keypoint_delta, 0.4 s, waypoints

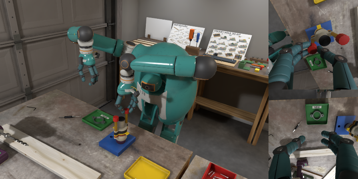R -215 458 977, -1 100 0, 83 1 -56, 41, tips 0 -30 145, 12 29 146, -12 29 146. L -14 534 836, -1 100 1, -84 0 -54, 15, tips 0 16 145, 12 -15 146, -12 -16 146. Base. Camera 721, 2 45 89, 100 -4 0

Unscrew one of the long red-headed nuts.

R500500500497499503504500498t500500500i500500500m500500500 L501499501531500496474500499t500481492i500514494m500513495 B500500500
